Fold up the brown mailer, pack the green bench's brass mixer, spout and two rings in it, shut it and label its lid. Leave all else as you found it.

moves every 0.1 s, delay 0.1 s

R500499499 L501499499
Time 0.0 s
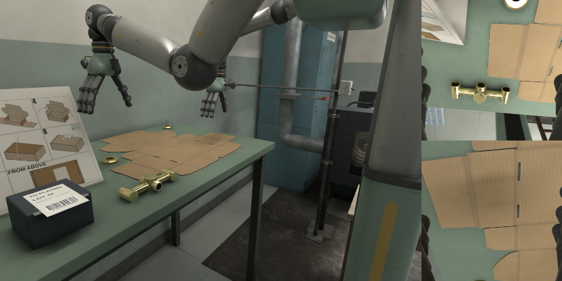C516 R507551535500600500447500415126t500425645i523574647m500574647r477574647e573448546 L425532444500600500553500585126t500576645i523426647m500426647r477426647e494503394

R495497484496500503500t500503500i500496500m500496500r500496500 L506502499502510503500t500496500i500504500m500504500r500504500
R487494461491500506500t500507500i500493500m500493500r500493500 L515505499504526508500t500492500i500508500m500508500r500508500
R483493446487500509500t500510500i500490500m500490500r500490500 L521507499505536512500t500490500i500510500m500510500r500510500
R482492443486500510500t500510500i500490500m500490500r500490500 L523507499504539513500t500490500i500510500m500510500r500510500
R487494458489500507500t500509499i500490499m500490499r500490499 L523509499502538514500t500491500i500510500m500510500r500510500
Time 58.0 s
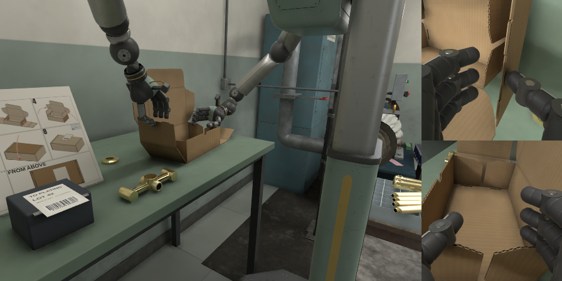C516 R491561529448514416416477549058t500461645i523537646m500537647r477538647e579486564 L453545456527582550462557427033t500527645i523476647m500476647r477476647e454445357

L472527453514500492500t500502500e512509480
Rt500499500r500498500 L475535460510500494500t500499500e506514496
L485540475506500496500
L497540497t500499500
L509533517
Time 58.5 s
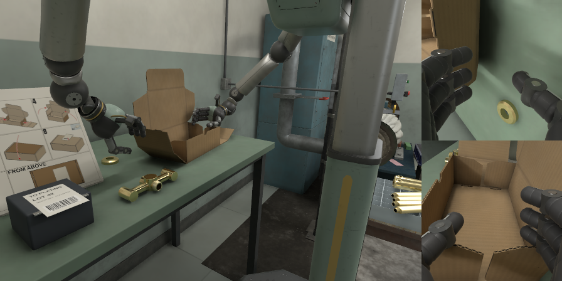C516 R491561529448514416416477549058t500461644i523537646m500537647r477538647e579486564 L443561435535566566469575441040t500530645i523472647m500472646r477472646e457454356

Rr500498499 L517521532
L519508535502499499500
Rr500498500 L517497531506499496500
L515492528509500495500
Rt500499501 L515491528509500495500
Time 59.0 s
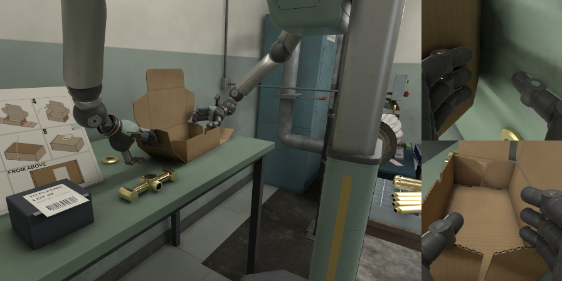C516 R491561529448514416416477549058t500461645i523537646m500537647r477537646e579486564 L451568450537561570472579446040t500530645i523472647m500472646r477472646e456463362

L516492528507500496500
L516492530504500498500e498505509
L516492530499500501500e495498511
L515492529493500504500
Rr500498501 L514494525486500507500r500499501
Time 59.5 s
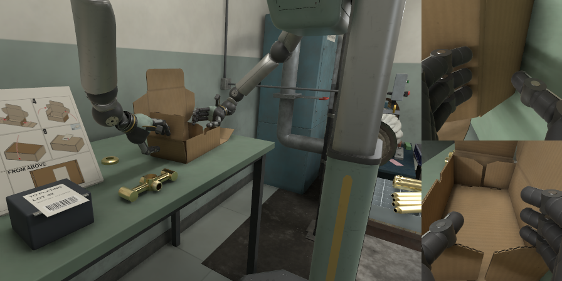C516 R491561529448514416416477549058t500461645i523537646m500537647r477537646e579486564 L459563466539555574474583451040t500530645i523472647m500472646r477472646e455464367

L513496523482500510500
Rt500499500 L510503518478500512500
L507513512474501514500
Rr500497500 L505520510472501516500r500498501e488493557
L504524508472500516500e492495568
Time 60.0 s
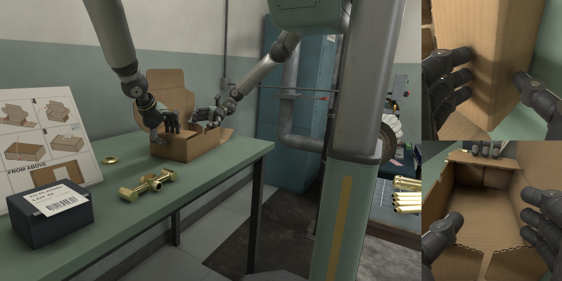C516 R491561529448514416416477549058t500461645i523537646m500537647r477537647e579486564 L463565475524585546460552425040t500530645i523472647m500472646r477471647e448458385

Rt500499499 L502524505477500513500e500504560
L500523503485500509500e505509543
L499517501492500504500
Lr500501499
Rr500499500 L499502499m500501501
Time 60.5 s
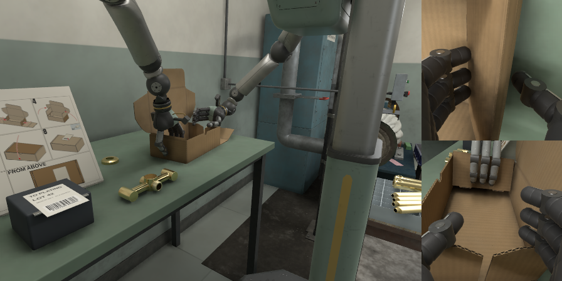C516 R492561529448513416416477549058t500461644i523537646m500537647r477536647e579486564 L464576477510598519455521413040t500530645i523472647m500472646r477471647e448460405

hold
Lr500501500
hold
Rt500498501 Lt500496500r500504500
Rr500500499 L499501499t500495500m500501499r500505500
Rr500501500 L498502498r500501500
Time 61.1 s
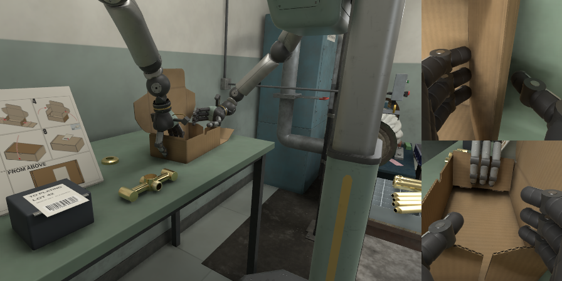C516 R492561529448513416416477549058t500461645i523537646m500537647r477536646e579486564 L464576476510598519455521413038t500527645i523472647m500472647r477472647e448460404

L498502497t500495500
L498501497t500495500r500499500
Rt500499500 L497501497t500495500
L497501497t500495500m500501500
L497501497t500495500m500501500
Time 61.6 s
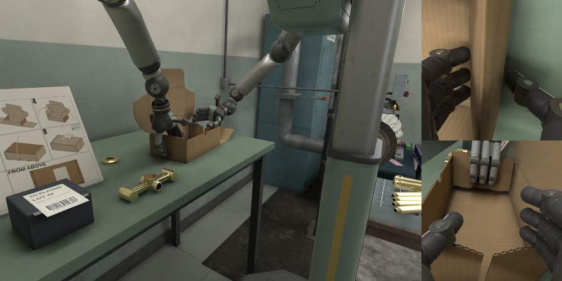C516 R492561529448513416416477549058t500461645i523537646m500537647r477537646e579486564 L463576475510598519455521413032t500521645i523471647m500471647r477471647e448460403

L497500497t500495500i500501500m500501500
L497501496t500495500
Rr500500501 L497501496t500495500m500501499
L497501496t500496500i500502499r500502499
L497501496t500495500i500502499m500501499r500502499
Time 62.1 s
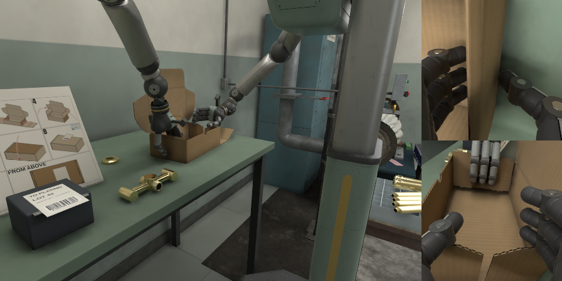C516 R492561529448513416416477549058t500461645i523537646m500537647r477537647e579486564 L463576473510598519455521413028t500514645i523468647m500468647r477468647e448460402

Lt500496500i500502499m500501500r500502499
Rt500500499 L497500497t500496500i500501499m500501500r500502499
Lt500496500m500501500r500502499
Rr500499500 L497500497503500499500t500495500i500501499r500501499
Rt500499500 L497499497507500496500t500499499
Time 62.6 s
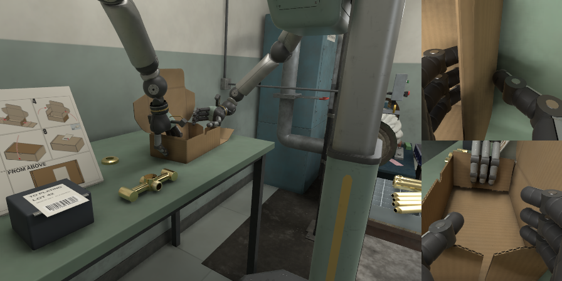C516 R492561529448513416416477549057t500462644i523537646m500537647r477537647e579486564 L462577473510597520455523414026t500509645i523465647m500465647r477466647e448460400

L497498497509500495500t500491495i500508499m500508499r500508499
Rt500499501 L498497497510500494500t500482489i500513497m500514497r500514497
L498497497510500494500t500479487i500516497m500517496r500516497
Rt500499501 L498497498510500494500t500482489i500515497r500515497
L499497499508500496500t500485492i500515497m500515497r500515497
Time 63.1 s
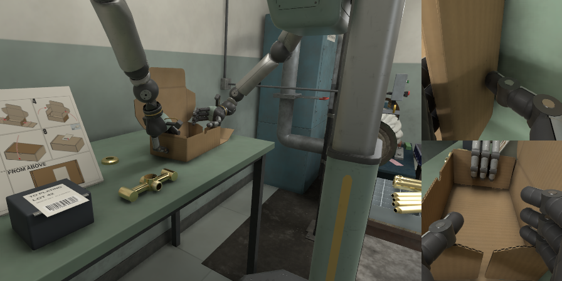C516 R492561529448514416416477549058t500461645i523537646m500537647r477537647e579486564 L462575472519591537458542420012t500500640i523470646m500470646r477470646e449461388

L499498500504500498500i500514497m500514497
Rt500499500 L499498500
Rr500498499
hold
hold
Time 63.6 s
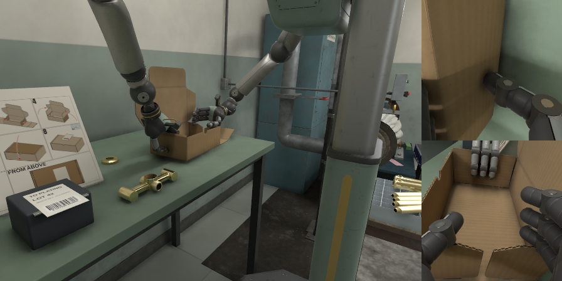C516 R492561529447513416416477549058t500461645i523537646m500537647r477537646e579486564 L462575472520590539458544420011t500500640i523471646m500472647r477472647e449462386

hold
Rr500499501 Lt500488494r500513496
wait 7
Rt500500499 Lt500489495i500513496m500513496
hold
hold
Rt500499500
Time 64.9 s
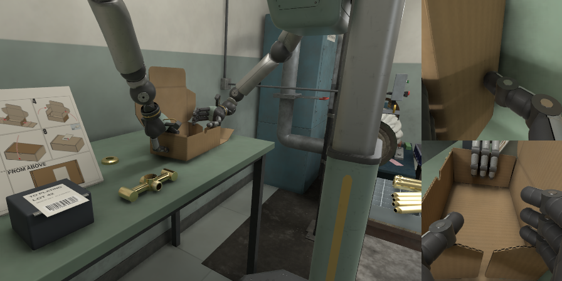C516 R492561529447514416416477549057t500462644i523537646m500537647r477537647e579486564 L462575472520590539458544420011t500500641i523471646m500472647r477472646e449462386

hold
hold
hold
hold
Rt500498501 Lt500490496
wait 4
Rr500498501
Rt500499500
hold
Lt500491496r500514496
Rr500498500
hold
hold
L499499500499500500500
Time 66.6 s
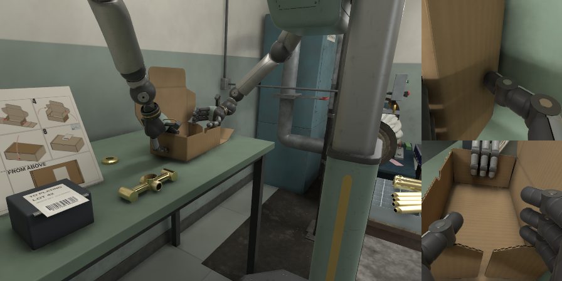C516 R492561529447514416416477549058t500461645i523537646m500537647r477537647e579486564 L462575472520590539458544420011t500500641i523471647m500472647r477472646e449462386

Rt500499500 L500499501495500503500
Rt500499500 L500499501492500505500t500492497
Rt500500499 L500499501491500505500e496492521
Rt500500499 L500500501493500504500
Rt500499500r500498499 L499500500496500502500t500488495i500514496m500514496r500514496
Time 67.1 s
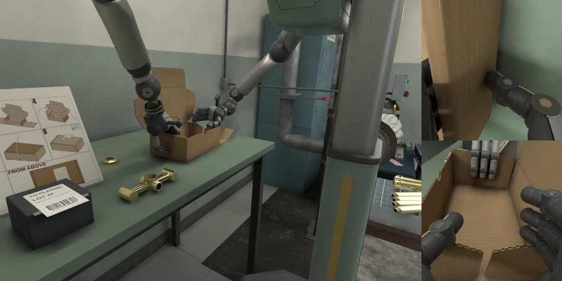C516 R492561529448513416416477549058t500462645i523537646m500537647r477537647e579486564 L462575472514595527456530416010t500501642i523473646m500473646r477473646e447459395

Rt500499500 L499499500
Rt500499501 L499499500499500500500t500487494i500514496
hold
hold
hold
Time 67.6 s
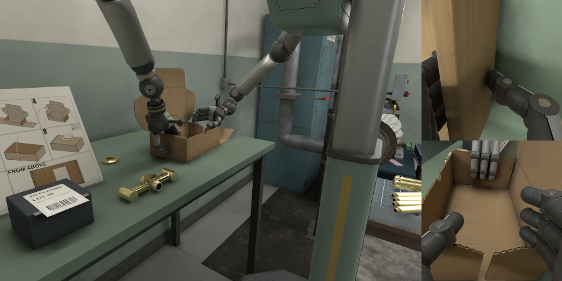C516 R492561529448514416416477549058t500462645i523537646m500537647r477537646e579486564 L462575472512596524456527415009t500501643i523474646m500474646r477474646e447459397

Rr500499501 L499500499503500498500
L499501499506500497500
L499501499507500496500
L499500499507501496500
Rt500499500 L499500499507501496500
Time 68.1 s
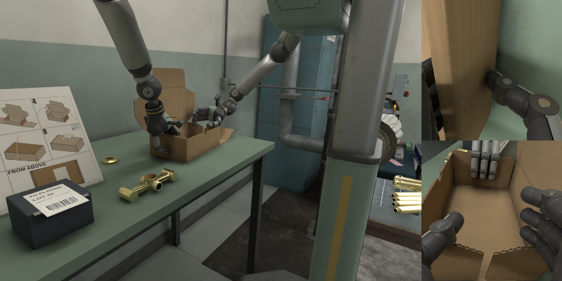C516 R492561529448514416416477549058t500462645i523537646m500537647r477537647e579486564 L462576472516594531457535417009t500500643i523474646m500474646r477474646e448460391

L499500499506500496500
L499499499504500497500
Lt500489495r500514495
Rr500498500
hold
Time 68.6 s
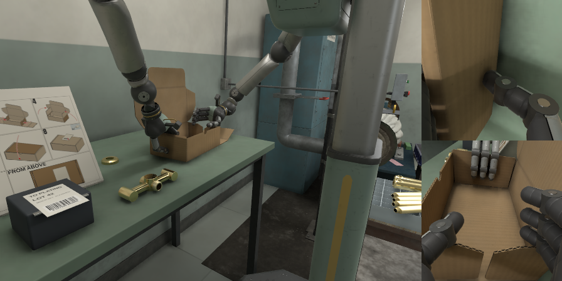C516 R492561529448514416416477549058t500462645i523537646m500537647r477537647e579486564 L462576471519591536458541419008t500500642i523473646m500474647r477474646e448461388

L499500499502500499500t500491496m500513496r500513495
L499501499503500498500t500494497i500512496m500511496r500511496
L499503499504500498500t500495498i500510497m500509497r500510497
L499505499t500497499i500509497m500508497r500509497
Rt500498499 L500506500i500508497m500507497r500508497
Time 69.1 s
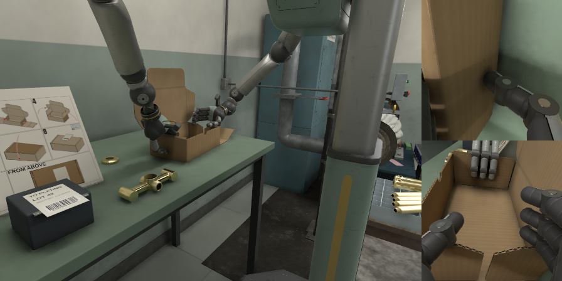C516 R492561529448514416416477549058t500462645i523537646m500537647r477537647e579486564 L461577471520590539458544420009t500500642i523473646m500473647r477474646e449462387

L500506500t500498500i500507498m500507498r500507498
L500508500501500499500m500506498
Rr500498501 L500510500t500499501r500507498
L500511500i500507498
L500511500t500497498i500505499m500506499r500505499
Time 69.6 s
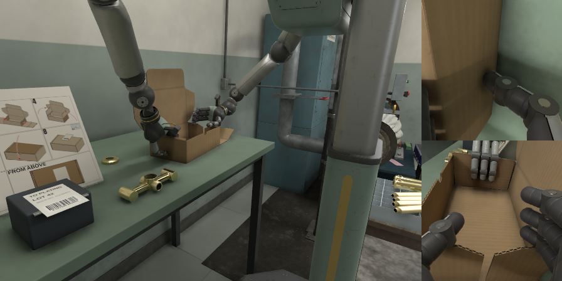C516 R492561529448514416416477549057t500462644i523537646m500537647r477538647e579487564 L461578471520589540458545421009t500499642i523472646m500472646r477472646e449463387

Rt500497501r500497500
Rr500496500
Lt500497500
Lm500505500
Rt500497500
Rr500496499 L500512500
L501514501
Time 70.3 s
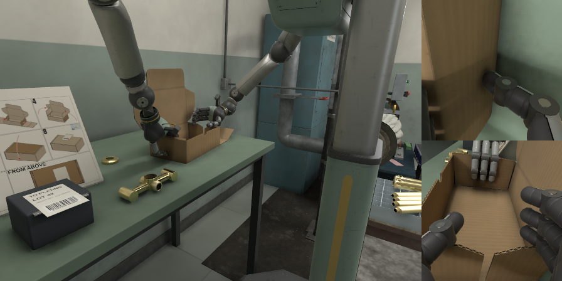C516 R492561529448514416416477549058t500462645i523537646m500537647r477537647e579487564 L461578471520589540458545421010t500499641i523471646m500471646r477472646e449463387

L501516501
L501517501
hold
Rt500496500 L501517500
hold
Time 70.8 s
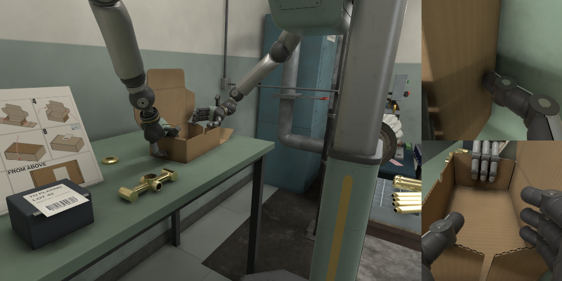C516 R492561529448514416416477549057t500462645i523537646m500537647r477537646e579487564 L461579471520589540458545421010t500498641i523471646m500471646r477472646e449464387

hold
hold
Rr500497501
hold
L501518501
